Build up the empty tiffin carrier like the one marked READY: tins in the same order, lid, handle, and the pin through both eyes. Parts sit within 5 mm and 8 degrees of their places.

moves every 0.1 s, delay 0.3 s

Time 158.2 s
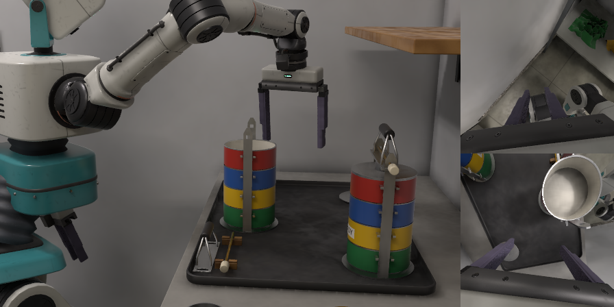C513 R539570573507599512412500548122e487497505 L391670635536593505564479426039e303599593

R548525517505512496500
R548525515504512495500
R547523515504512495500
R544521514504511496500
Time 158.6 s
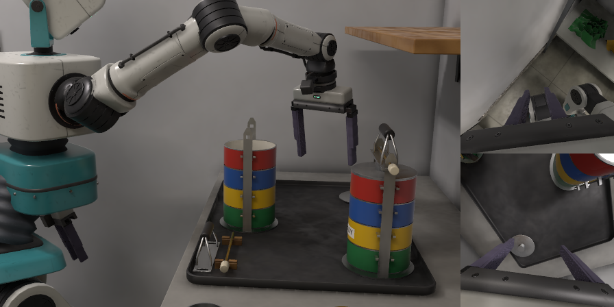C513 R557580580513598517421500561122e495501517 L391670635536593505564479426039e303599593

R532521509502508497500
R518520504501505497500
R508511501
hold
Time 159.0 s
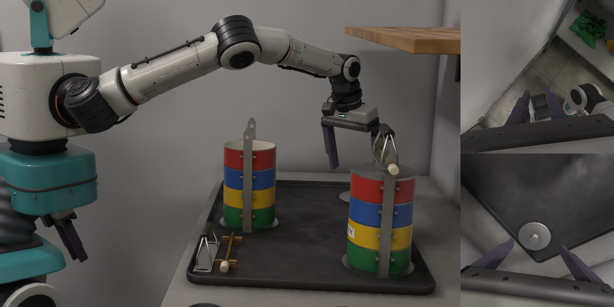C513 R578592587521596519434499575122e502510532 L391670635536593505564479426039e303599593

hold
hold
hold
hold
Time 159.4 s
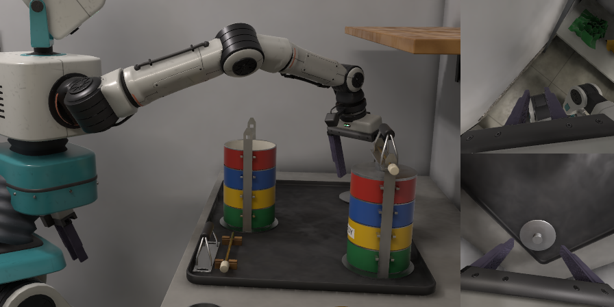C513 R581596588524595519436500577122e504514535 L391670635536593505564479426039e303599593

R500500499500500500460
R500500499500500500460
R500500500500500500460
R500500500500500500460
R500500500500500500460
R500500500500500500464
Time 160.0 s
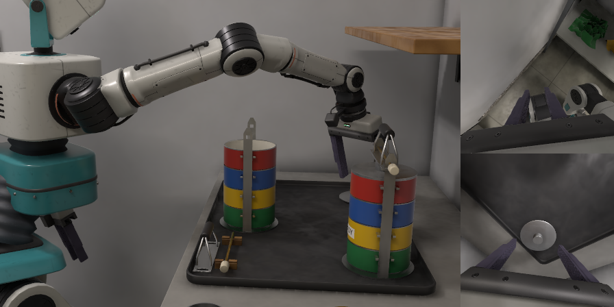C513 R581596588524595519436500577100e504514535 L391670635536593505564479426039e303599593

hold
hold
hold
hold
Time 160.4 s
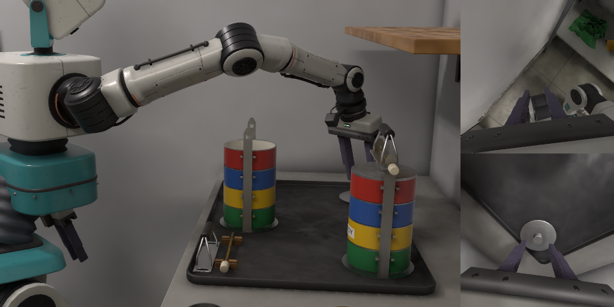C513 R581596588524595519436500577049e504514535 L391670635536593505564479426039e303599593

R500503500
R501508500
R501513499
R500517500
R500516500
R500512500
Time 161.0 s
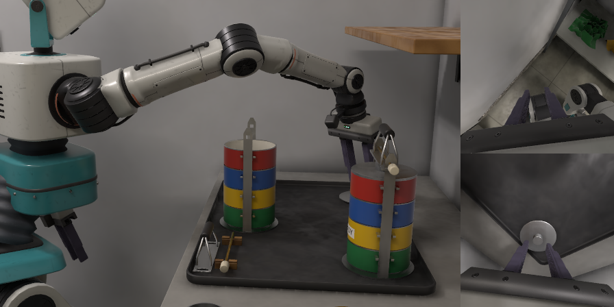C513 R582598588524595519436500577046e504515535 L391670635536593505564479426039e303599593

R500506500
hold
hold
hold
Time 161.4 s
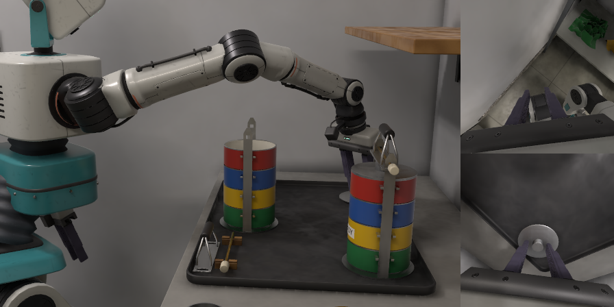C513 R582604588524595519436500577046e505517536 L391670635536593505564479426039e303599593

R500500500500500501460
R500500500500500501460
R500500500500500500460
R500499500500500500464
hold
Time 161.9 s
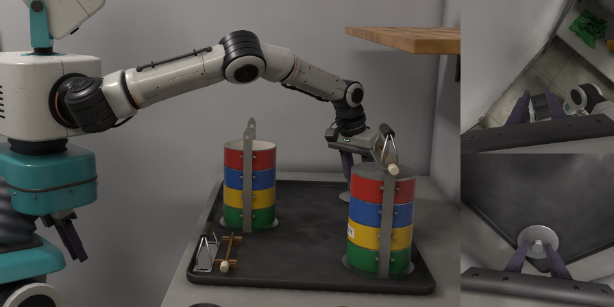C513 R582605588524595519436500577046e505518536 L391670635536593505564479426039e303599593

hold
R498493499
R494480496
R485470490
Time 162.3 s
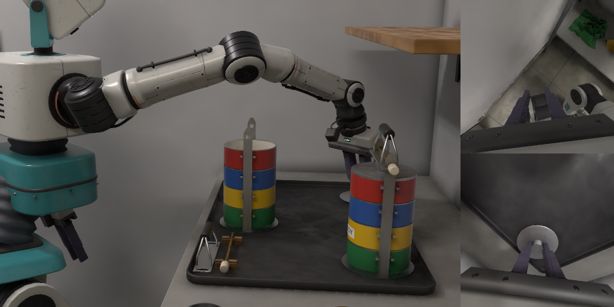C513 R582605587523595519436500577029e505518536 L391670635536593505564479426039e303599593

R473466482
R465466477500500500500
R463466476
R464466476
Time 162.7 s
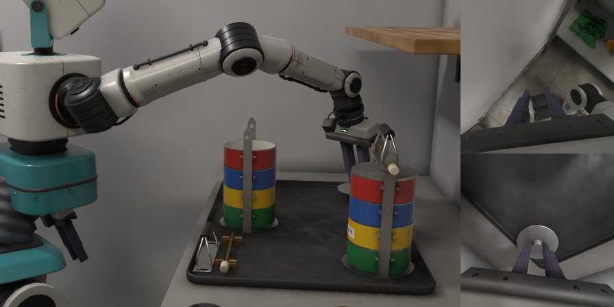C513 R578597586524595519436500577029e503512531 L391670635536593505564479426039e303599593

R465465475
R466464475
R467463475
R467463474
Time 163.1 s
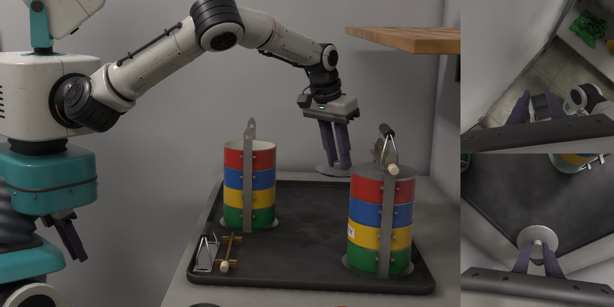C513 R563582575525595520436500577029e492500512 L391670635536593505564479426039e303599593

R468463474e473497469
R468463473499501501500
R468463473
R465465475
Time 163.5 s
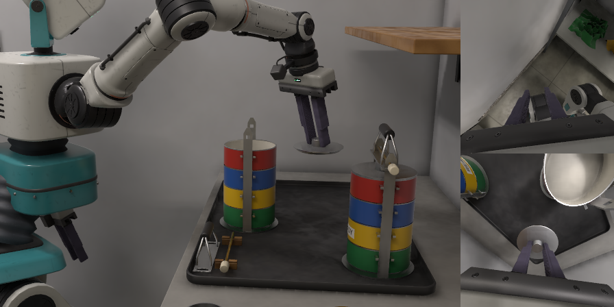C513 R548566565524595520436500577029e480495497 L391670635536593505564479426039e303599593

R460469477
R456477481
R454486487
R460497493e481511483
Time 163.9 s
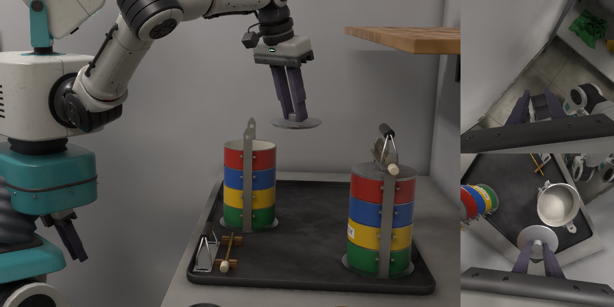C513 R533550554524595520437500578029e466495485 L391670635536593505564479426039e303599593

R473507497e494516486
R487510499500499501500
hold
R499500500
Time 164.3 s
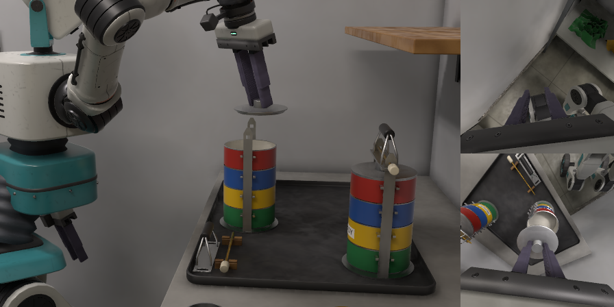C513 R514543548525595520437500578029e454497476 L391670635536593505564479426039e303599593

hold
hold
R499503499
R499507499
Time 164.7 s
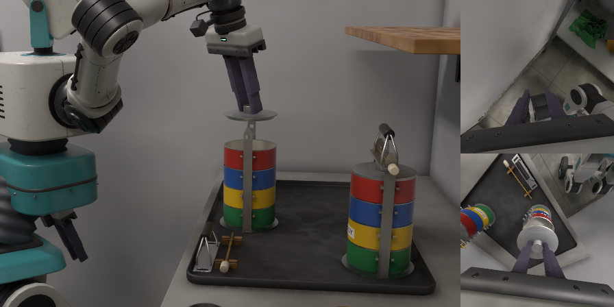C513 R511546548524595520436500577029e454500474 L391670635536593505564479426039e303599593

R499514500
R500520500
R500525500
R500528500
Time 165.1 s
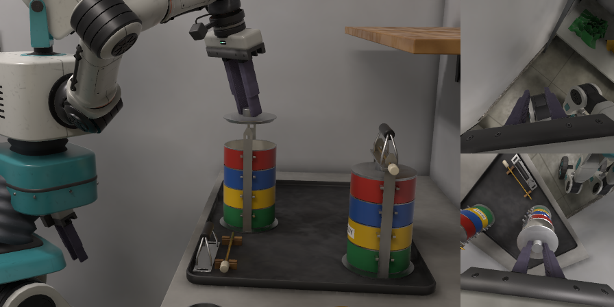C513 R510548547524595520436500577029e453501473 L391670635536593505564479426039e303599593

R500522500
R500513500
R499506500
hold
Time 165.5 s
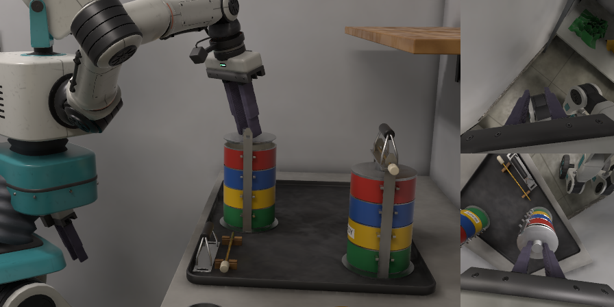C513 R510560547524595520436500577029e454504472 L391670635536593505564479426039e303599593

hold
hold
R500500500500500500513
hold
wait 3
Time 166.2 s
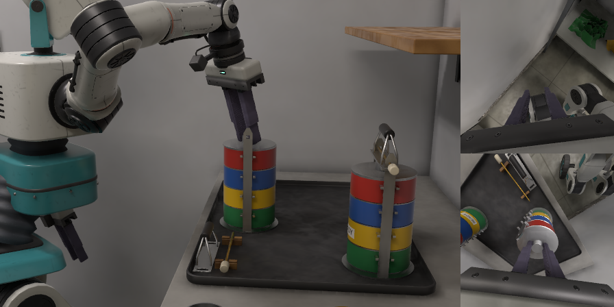C513 R510562547524595520436500577029e454505471 L391670635536593505564479426039e303599593

hold
R499493500500499500500
R495482499499497501500
R487478498498494502500
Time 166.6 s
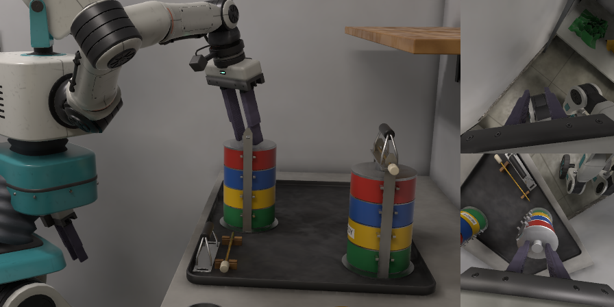C513 R510562547524595520436500577042e454505471 L391670635536593505564479426039e303599593

R478482496497490503500
R472492490496488503500
R469505482496487504500
R473515471495486504500
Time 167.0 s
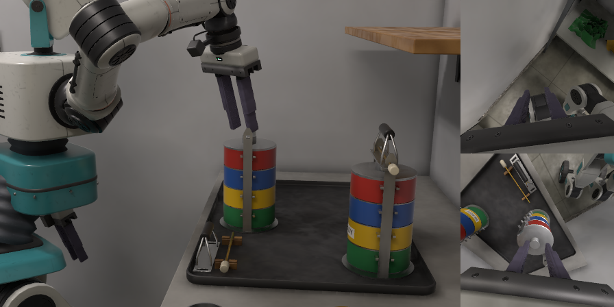C513 R507556547521596520433500574042e453504471 L391670635536593505564479426039e303599593

R481522460494484504500
R487527456494483504500
R493532456493483504500
R496534456492483503500
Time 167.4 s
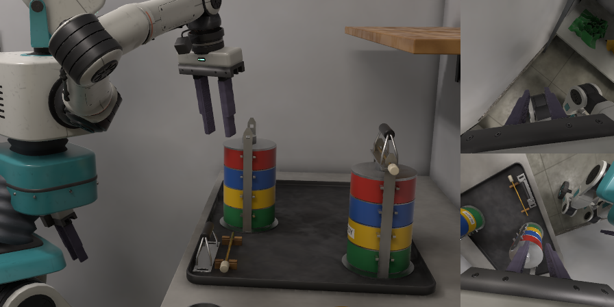C513 R495557539513598517419500559042e447510467 L391670635536593505564479426039e303599593

R497535456492484503500
R498534458493484502500
R498531461493484501500
R499528469494487500500
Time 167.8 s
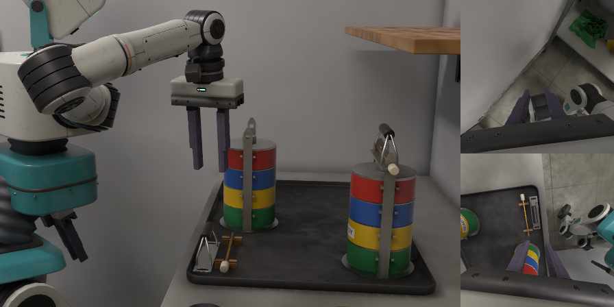C513 R491570520504599510407500536042e436521461 L391670635536593505564479426039e303599593

R500525482496492500500
R500518492
R500507497499499500500
hold
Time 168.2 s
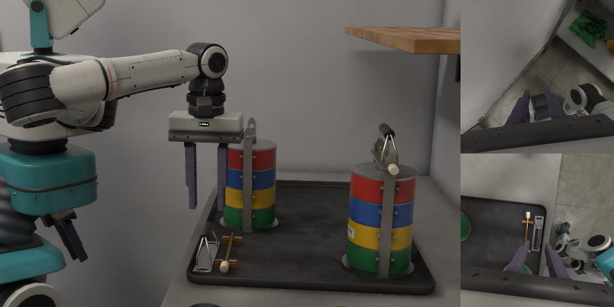C513 R489584503500600502401500513042e428526460 L391670635536593505564479426039e303599593

hold
hold
R500513500
R500524500
R501522499
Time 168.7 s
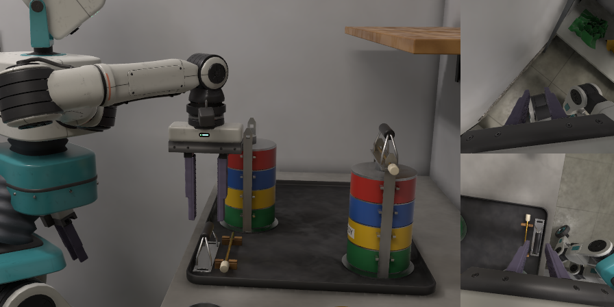C513 R489589501500600500400500510042e427527460 L391670635536593505564479426039e303599593

R500515499499500499500
R500508500
hold
hold
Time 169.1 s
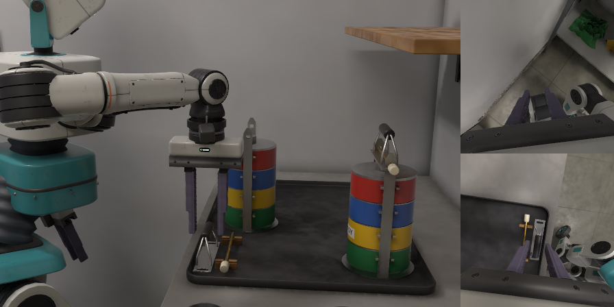C513 R489596501500600500401500510042e427527460 L391670635536593505564479426039e303599593

hold
R500500500500500500460
R500500500500500500460
R500500500500500500460
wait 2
R500500500500500500479
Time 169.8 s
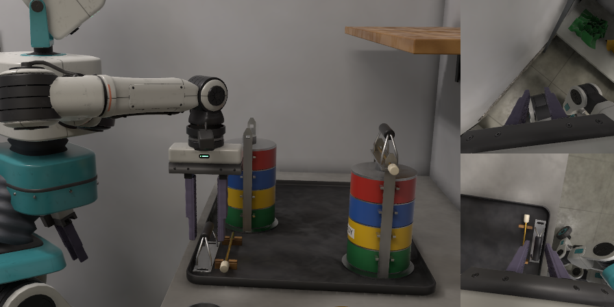C513 R489599501500600499401501510042e427528460 L391670635536593505564479426039e303599593

hold
hold
R499492501
R499479503
R498467508500499500500
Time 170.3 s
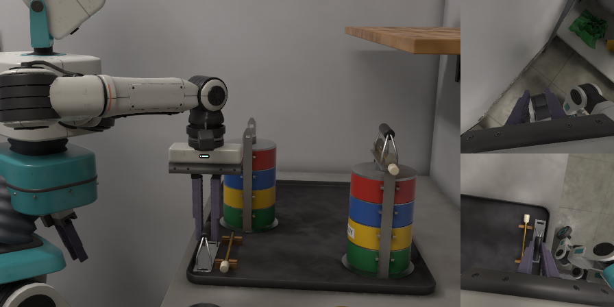C513 R489599501501600499401501510017e427528460 L391670635536593505564479426039e303599593

R497457515500497501500
R497453519500496501500e518492501
R499452522500496500500e524492502
R501452523501497500500
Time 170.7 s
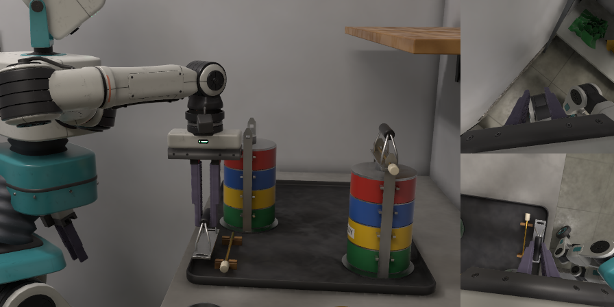C513 R489592502501600499400501510017e427526460 L391670635536593505564479426039e303599593

R501452523501497501500
R502452524500497501500e522468513
R505454527e520462517
R511458531e526465521
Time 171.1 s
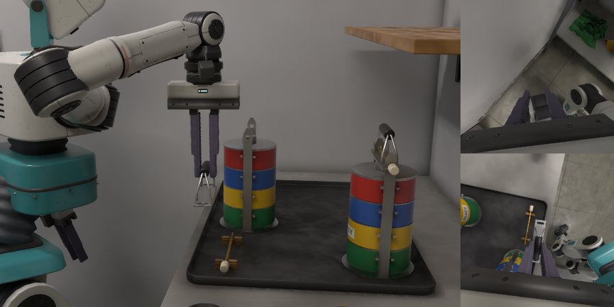C513 R489569512501600499400501504017e437521461 L391670635536593505564479426039e303599593

R518465534501502500500e525463526
R524471537501504500500e523461532
R528475539501505500500e524464536
R531483538501504500500e524471535
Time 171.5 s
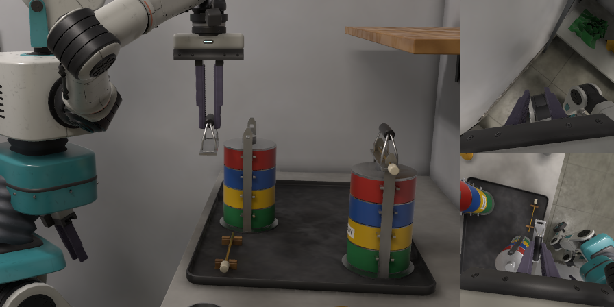C513 R490550522500600499400501501017e448506469 L391670635536593505564479426039e303599593

R531492533501503499500
R525501524501503499500
R515509514
R507510506
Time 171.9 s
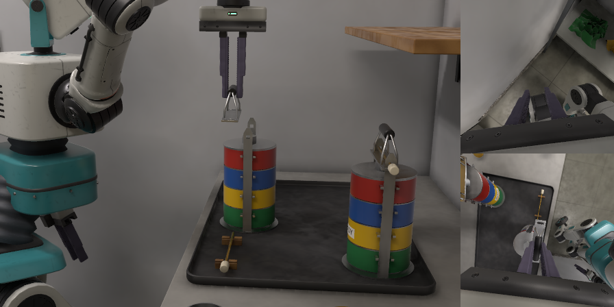C513 R503537540499600499400499507017e459491484 L391670635536593505564479426039e303599593

R503505501
hold
hold
hold
